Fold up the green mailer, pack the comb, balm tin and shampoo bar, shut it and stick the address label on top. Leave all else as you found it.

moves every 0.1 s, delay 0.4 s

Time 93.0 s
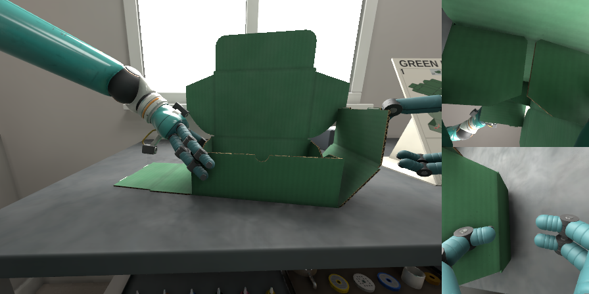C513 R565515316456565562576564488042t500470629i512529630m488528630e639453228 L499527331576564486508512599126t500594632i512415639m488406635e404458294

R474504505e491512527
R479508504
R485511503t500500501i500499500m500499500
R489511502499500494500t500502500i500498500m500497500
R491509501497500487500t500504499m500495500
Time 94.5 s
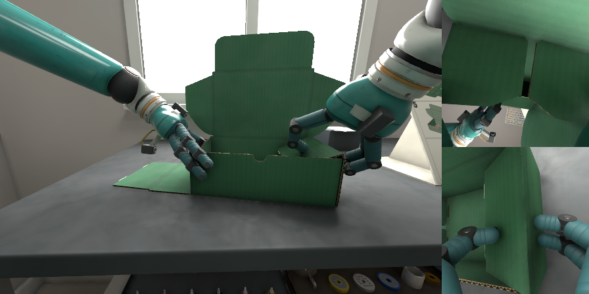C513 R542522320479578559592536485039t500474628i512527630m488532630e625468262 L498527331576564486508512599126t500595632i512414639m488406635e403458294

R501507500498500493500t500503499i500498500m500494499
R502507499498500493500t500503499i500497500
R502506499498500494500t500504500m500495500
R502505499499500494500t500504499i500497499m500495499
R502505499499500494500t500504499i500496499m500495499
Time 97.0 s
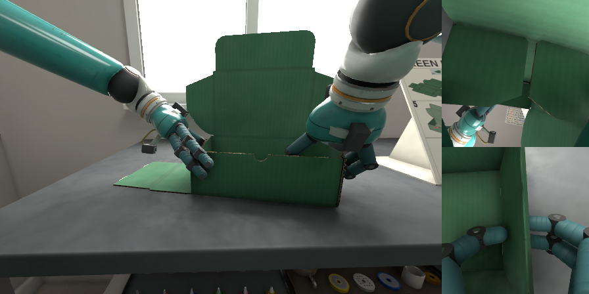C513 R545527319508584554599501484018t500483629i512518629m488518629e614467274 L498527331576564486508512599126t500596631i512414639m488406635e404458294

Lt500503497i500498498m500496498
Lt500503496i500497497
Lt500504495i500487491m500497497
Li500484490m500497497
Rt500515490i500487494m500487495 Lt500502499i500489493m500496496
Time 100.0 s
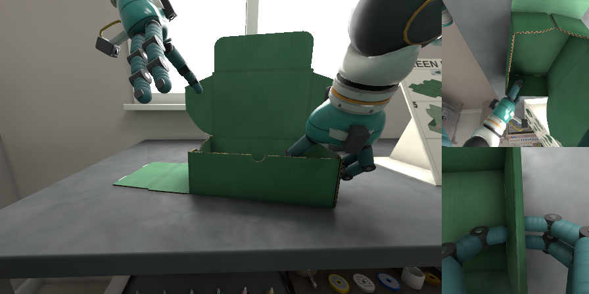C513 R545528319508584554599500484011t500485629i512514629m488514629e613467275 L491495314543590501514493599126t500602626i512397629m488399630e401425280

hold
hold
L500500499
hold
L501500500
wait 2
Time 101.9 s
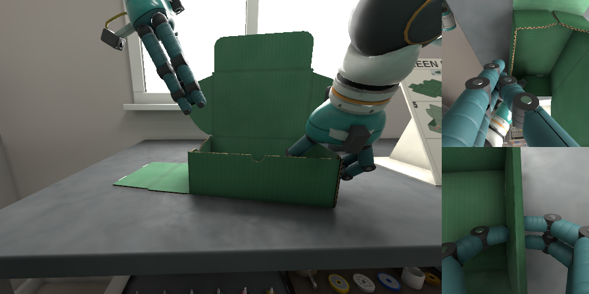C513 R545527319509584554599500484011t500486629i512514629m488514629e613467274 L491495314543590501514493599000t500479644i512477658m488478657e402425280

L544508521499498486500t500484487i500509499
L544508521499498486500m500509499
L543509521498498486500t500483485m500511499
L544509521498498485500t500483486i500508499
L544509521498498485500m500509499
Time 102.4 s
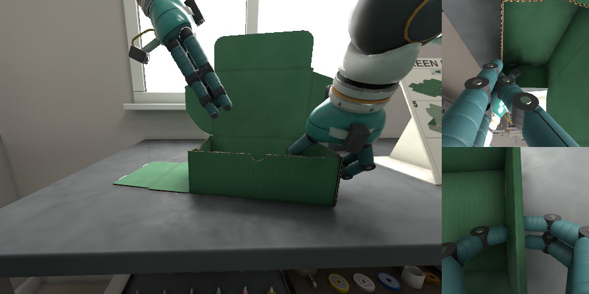C513 R545527319509584554599500484011t500486629i512514629m488514629e613467275 L506497320555583500511492599000t500479644i512476658m488475658e409428287

L543510519498498484500t500483485m500512499
L542511515497497480500i500507499m500512499
L539512511497497476500t500482484m500513499
L534513507497497473500t500483484m500511499
L527514503496498472500t500481483i500506500
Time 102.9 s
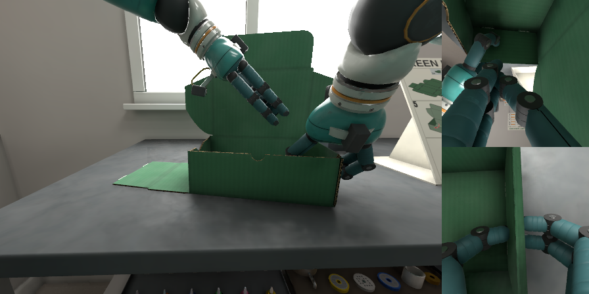C513 R545527319509584554599500484011t500486629i512514629m488514629e613467275 L530502331575566499506495600000t500480643i512476658m488476658e421445299

L520515501497499472500t500483484m500510499
L513514500499498475500t500482482m500510499
L505508501500498485500m500510499
Lt500485485i500509499
Lt500484484
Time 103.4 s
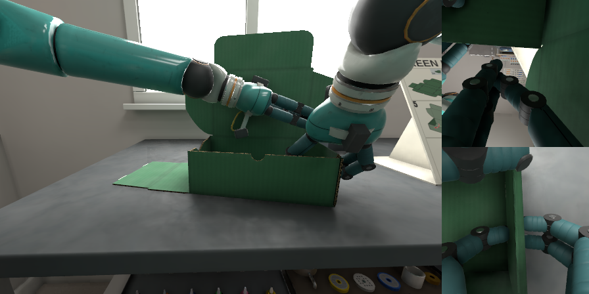C513 R545527319509584554599500484011t500486629i512514629m488514629e613467275 L548507334597524498502500600000t500479642i512475658m488476658e425485301

Li500508499
R500502500500500501500 L500501500t500483483
R500502500500499504500 Lt500484484i500506500
R500501500501498506500 Lt500484483i500505500
R501500500501497507500t500517486i500489496m500490497 Lt500483483
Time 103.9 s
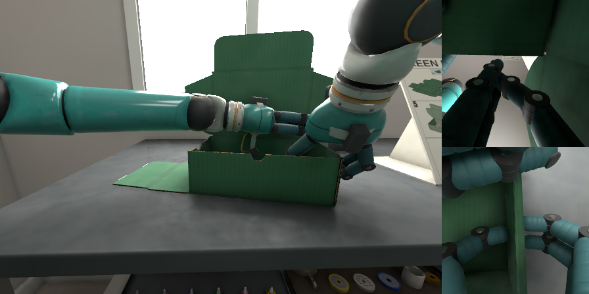C513 R545527319509584554599500484011t500486629i512514629m488514629e613467275 L550509334599511500500500600000t500481641i512477658m488477658e426497298

R501500500501498507500 Lt500484483i500509499
R500500500501499504500i500490497 Li500508499
R500500501t500516486i500491497m500491497 Li500507499
Ri500490496m500490497
Lt500482483i500505500
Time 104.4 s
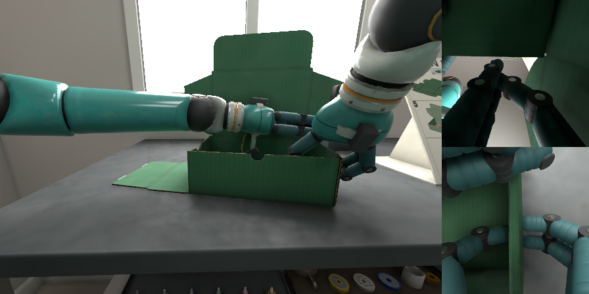C513 R545527319499584555599510487010t500486629i512513629m488513630e618467270 L550509334599511500500500600000t500481641i512477658m488478658e426498298

R500500500t500517485 Lt500483484i500503500m500507499
Lt500484485i500504500
Li500509499
Li500508499
R500500500500500500500 Lt500484485
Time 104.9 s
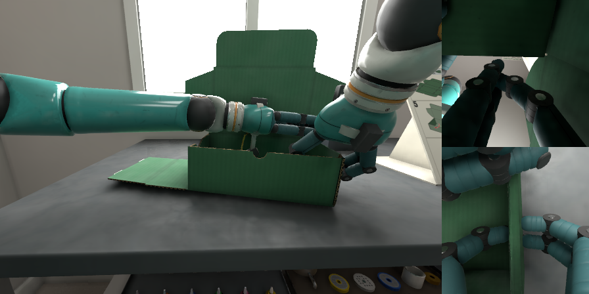C513 R545527319498583555599511487010t500487629i512513629m488513630e619467270 L550509334599511500500500600000t500482640i512477658m488478658e426498298

R500501500500501497500 Lt500486487
R499501500499502494500 Li500506499
R499501500498502492500 Lt500484486i500505499
R500501500498502492500 Lt500486488
R500501500499503493500t500516486 Li500506499
R500500500499503494500t500515487i500491496m500491496 Lm500506499
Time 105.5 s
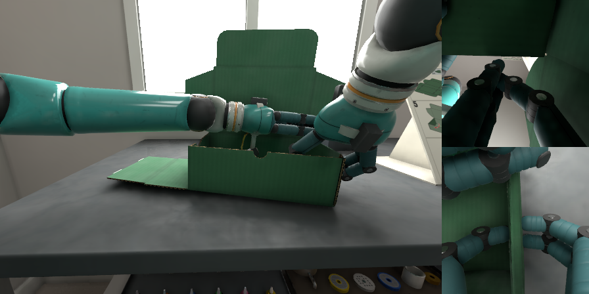C513 R545527319501583555599508486009t500487629i512513629m488513630e616467272 L550509334599511500500500600000t500482641i512479658m488479658e426498298

R500500500499501496500t500515487i500490496m500490496
hold
Lt500486487
Ri500489495
Lt500484486
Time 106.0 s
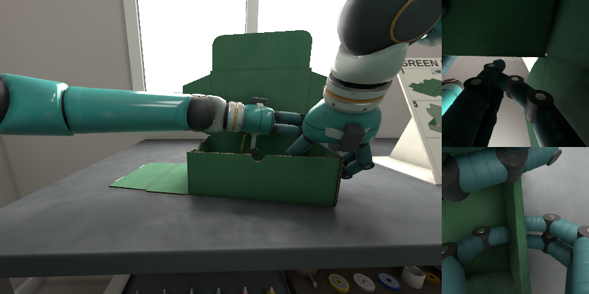C513 R545527319514584552598495482009t500488628i512513629m488513631e610467277 L550509334599511500500500600000t500482641i512479657m488479657e426498298

Lt500485488
L500501500t500484487
L500505500t500486489
L500509500t500484488
L500508500t500484487
L500506500t500485488
L500506500t500484487
L500507499t500485487i500508499
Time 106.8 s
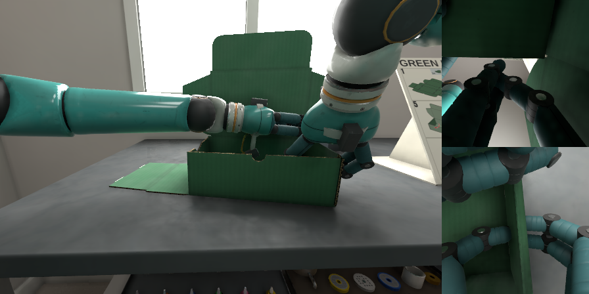C513 R545527319515584552598494482009t500488628i512513630m488513631e610467277 L550511334599511500500500600000t500482641i512480657m488479657e426499297

L500507499500500500500t500486487i500509499
Lt500485487i500511499
L500506500t500482484
Lt500486487i500512498
Lt500484486i500516497
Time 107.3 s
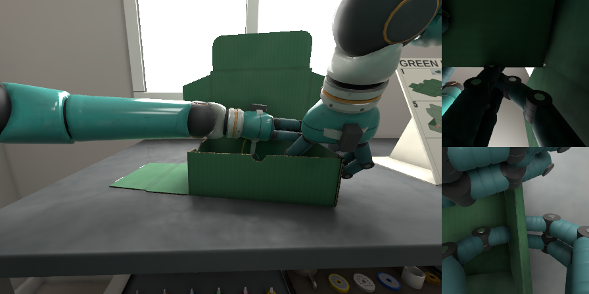C513 R545527319515584552598494482009t500488628i512513630m488513631e610467277 L550512334599510500500500600000t500481641i512479657m488479657e427501297

Rt500515488m500489495 Li500518497
Lt500486487
L500508501t500484486i500518496
L500510501i500521495
L500512501t500481483i500521495
L500514501t500485486i500521495
L500515501t500483485i500519496
L500516501i500520495
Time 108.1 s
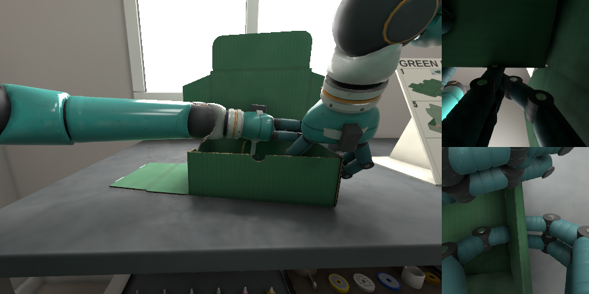C513 R545527319515584552598494482008t500488628i512513630m488513631e610467277 L550512334600510499500501600000t500482641i512481657m488480657e427501297

Rt500516488i500487495m500487494 Lt500485487i500521495
Lt500483485i500522494
Li500523494
R499500500 Lt500482484i500525494
Lt500483485i500526493
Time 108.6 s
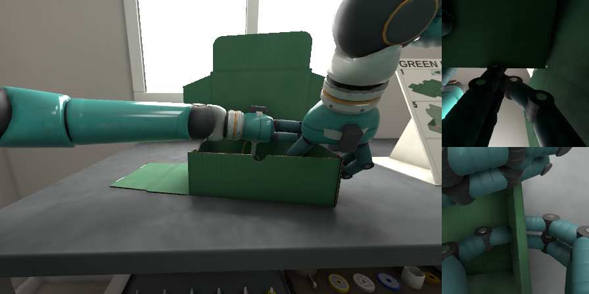C513 R545527319515584552598494482006t500489628i512513629m488513630e610467277 L550513334600509499501501600000t500482641i512483657m488480657e427502297

Lt500482484i500529492
Lt500483485i500530491
R499500500500500498500 L500517503t500482484
R499501500500501496500e492496506 L500519503t500483484
R499501500499502495500 L500520503t500482483
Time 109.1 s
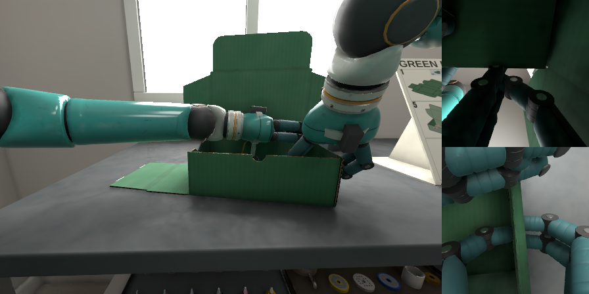C513 R545527319515584552598494482004t500491628i512512630m488512630e611467277 L550513334600509499501502600000t500482641i512484657m488480657e427501297

R499502500498502495500i500487493m500487494 L500522503t500483484i500528492
R499503500498501495500 Lt500484485
R499503500499501495500 Lt500482483
R500503500499501496500 L500522503
R500503500
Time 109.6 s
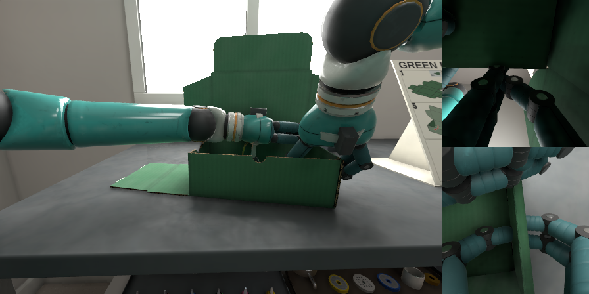C513 R546528319522583552597487480005t500491628i512512630m488512631e607467280 L550513334600509499501502600000t500483641i512485657m488480657e428502297

Li500527492
Li500527493
Li500526493
hold
Rt500513490i500487493m500488493 Lt500484484i500526493
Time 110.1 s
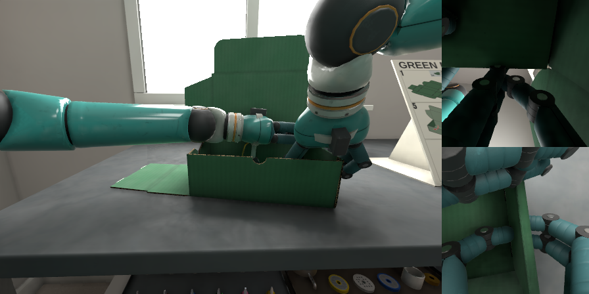C513 R546528319526582551596483478005t500490628i512513631m488512631e605467282 L550513334600509499501502600000t500483641i512485657m488481657e428502297

Rt500506496i500494497m500494497 Lt500482483i500525493
Rt500499500i500500501m500500501 Lt500481483
Rt500498500i500501500m500502500
Rt500497500i500503500m500503500
Rt500496499i500504499m500504499
Rt500490500i500509499m500509499 Li500524494
Rt500484502i500517499m500515499
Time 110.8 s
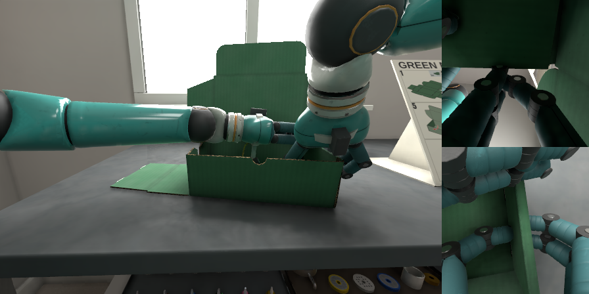C513 R546528319526582551596482479007t500489629i512513631m488513632e604467282 L550513333600509499501502600000t500484641i512484657m488481657e428503297

Rt500486502i500512499m500512499 Lt500480482i500523494
Ri500506500m500507500 Lt500481483i500520495
Rt500496501m500502500 Lt500482484i500520495
Rt500498500 Lt500482484i500520495
Rt500500499
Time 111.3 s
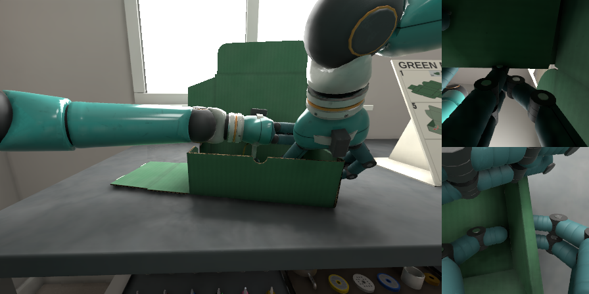C513 R545528319527582551596482479031t500477630i512526631m488524631e604467282 L550514333600509499501502600000t500484641i512485657m488481657e428503297

Li500519496
R501501502
R501488496501498507500 Li500518496
R501469487502496515500 Lt500479481i500515497
R504462484502499522500 Lt500482484
R507467487501504527500 Lt500481483i500514497
R511477493498509529500 Lt500479481
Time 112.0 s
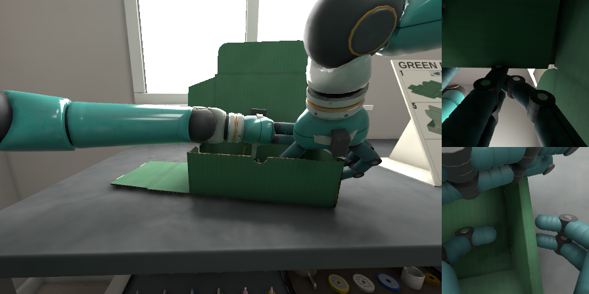C513 R545527319525582551596483479040t500471629i512528631m488528631e606466280 L550514333600509499501502600000t500483641i512484657m488481657e428503296

R513486498494513528500 Lt500482484i500513497
R514493501492515527500 Lt500482484
R514496502491515527500 Li500513497
R514497503489515526500 Li500513497
R514499504488516525500e512493470 Li500512497
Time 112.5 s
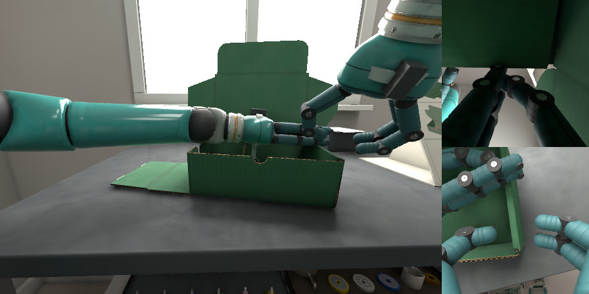C513 R548511311491585551592527472040t500471629i512528631m488528631e627459259 L550514334600509499501502600000t500483641i512482657m488481657e428503297

R514502505486516524500e509494475 Lt500482484i500511498
R514504505485516523500e506495480 Lt500483485
R512506506484515522500e504499487 Lt500481483i500510498
R511507508483515521500e503504493 Li500509498
R510511509481515520500 Lt500483485i500508498
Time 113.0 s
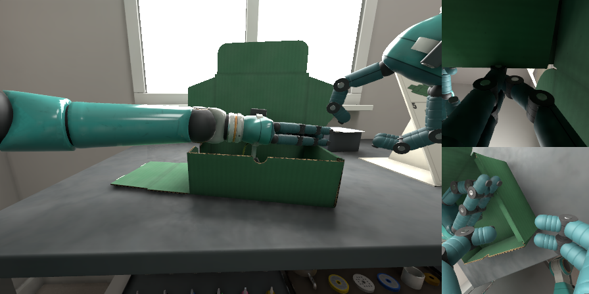C513 R554508311463583541558555440040t500471629i512528631m488528631e636456241 L550514334600509499501502600000t500483641i512482657m488481657e428503297

R508514509480515520500 Lt500481483
R506516510479514519500 Lt500482484i500507499m500505499
R506518511478513518500 Lt500483485
R505519511476513517500 Lt500483484i500506499
R504519511476513516500 Lt500482484
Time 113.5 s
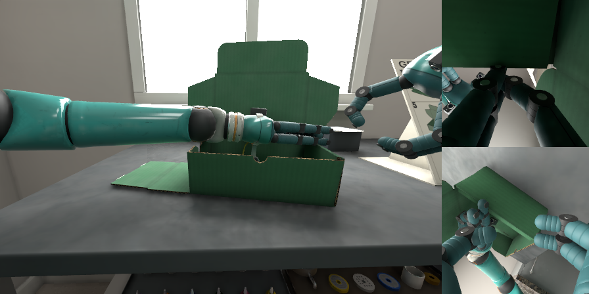C513 R558511314440575528515545412040t500471629i512528631m488528631e637458238 L550513334600509499501502600000t500483641i512482657m488481657e428502297

R503514508483509511500 Lt500480482i500505499
Lt500484486
Lt500482484i500505499
R501501502500500500500 Lt500483486i500505499
Lt500483485i500504500
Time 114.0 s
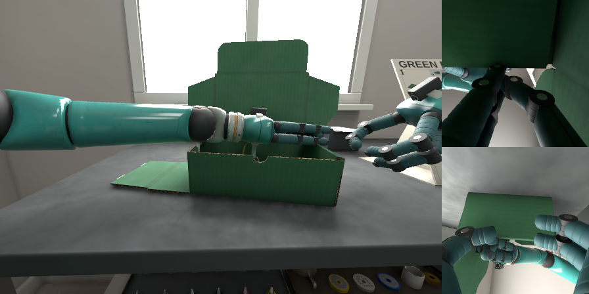C513 R560519318423563515484503401040t500471629i512528631m488528631e636467244 L550513334600509499501502600000t500482641i512481657m488481657e428502297

Lt500484486
Rt500495503i500505503m500505503
Rt500475509i500525511m500525511 Lt500485487
Rt500450507i500553508m500553508 Lt500484487m500505499
Rt500439496i500563497m500563497 Lt500485488
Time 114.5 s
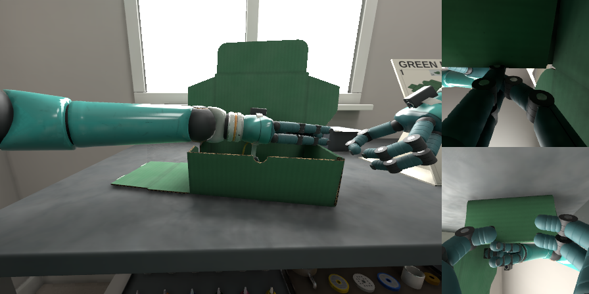C513 R560520319422562514482500402040t500471629i512528631m488528631e636467244 L550513334600509499500502600000t500482641i512481657m488481657e428502297

Rt500452489i500552487m500552487 Lt500485487i500504499m500505498
Rt500472489 Lt500486488i500505499m500505498
Rt500487492 Lt500485488i500505499m500505498
Rt500494496 Lt500488490i500502499m500505497
R500502502 Lt500487490i500503499
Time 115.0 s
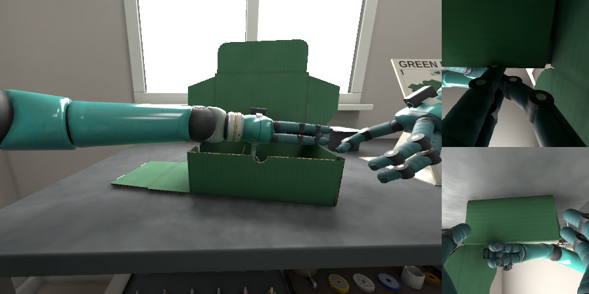C513 R560520319422562514482500402126t500418636i512583639m488583639e636467244 L550513334600509499500502600000t500482641i512481657m488480657e428502297

R492507505500500501500 Lt500487489
R481514509500499503500 Lt500485487m500500499
R475518511500499503500 Lt500489490i500505500m500501500
R473517511500500503500 Lt500488489i500507500m500502500
R471512510 Lt500489490m500503500
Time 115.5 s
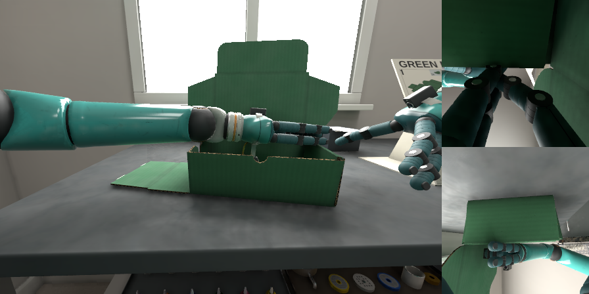C513 R560520319422561514482500402126t500399626i512602629m488601629e636468245 L550513335600509500500502600000t500480640i512482657m488482656e428502297

R470509508501500501500t500502501i500498501m500498501 Lt500490492i500513498
R478504506t500510509i500489507m500489507 L500519500t500489491i500516496m500502501
R492500503t500512510i500487508m500493505 L500517500t500488491i500516495
R500498503t500502503i500487508m500501499 L501514500t500485488m500503500
R500499501t500498497i500489507 L501512500t500488492i500513495m500501501
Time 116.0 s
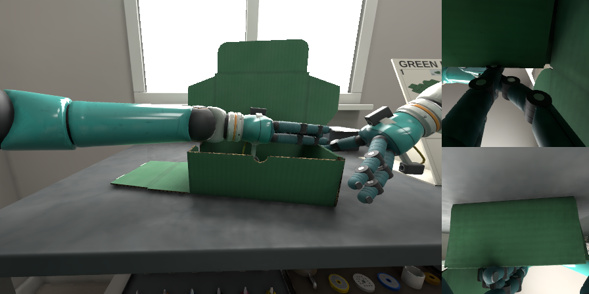C513 R545527324419558514483500401126t500398626i512602629m488601629e630476254 L550513334600509499500502600000t500480640i512479658m488481656e428502297

R500498500t500497497i500488508 L501511499t500487490i500512496
R501498501t500508505i500499500m500495503 Li500512497
R502498502t500509507i500502498 Lt500490491i500513497m500502500
R502498502t500507506i500500499m500496503 Lt500489490m500503500
R502498500t500503503i500496502m500499502 Li500515497
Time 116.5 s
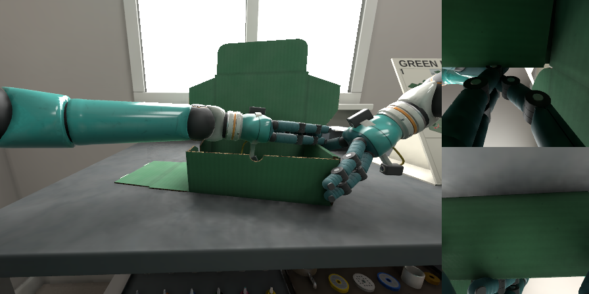C513 R541527324419557514483500401126t500401628i512587639m488599631e630476255 L549513335600510500500501600000t500479640i512485655m488479657e427501297

R502499500i500498501m500498502 Lt500488488m500505499
Rm500496503 Lt500487487i500516497m500507499
Lt500488489i500519496
Lt500487488i500519496
Lt500486488i500517497m500505499
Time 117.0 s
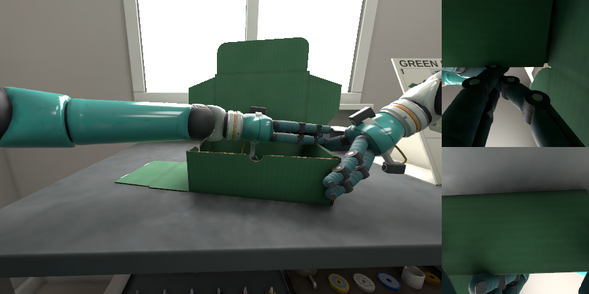C513 R542526324419557514483501401126t500405632i512586639m488597632e630476254 L549513334600510500500501600000t500479640i512485656m488477658e427501297

Rt500502501i500498501 L500512500t500487489i500519495m500505500
R500500501 L500514500i500518495m500505500
Lt500484487i500519494m500505500
L500516500t500488491i500520493m500505499
L501517500t500486490i500521492m500507499
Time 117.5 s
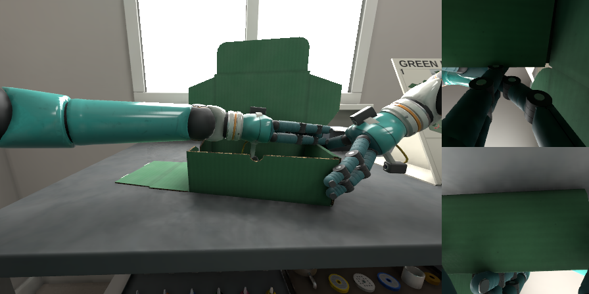C513 R542526324419557514483501401126t500405632i512586639m488595634e630476254 L550513334600510499500501600000t500480640i512483657m488480657e427502297

L500518500i500523491
L500518500t500488491i500525490m500503500
Ri500498502 Lt500487489i500524491m500503500
Li500523492
Lt500484486i500523493m500507499
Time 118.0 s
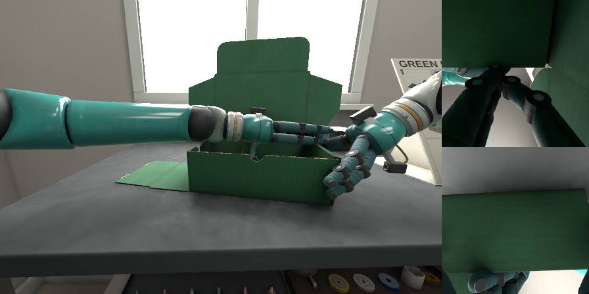C513 R543526324419557514483501401126t500405632i512585639m488595634e630476254 L550513334600509499500501600000t500480641i512487655m488480657e428502297

Lt500488490m500508499
Li500525492
Lt500487489i500527490m500505500
Lt500488491
Lm500506499
Lt500487490i500527489m500508499
Ri500498501 Lt500485489i500526490m500507499
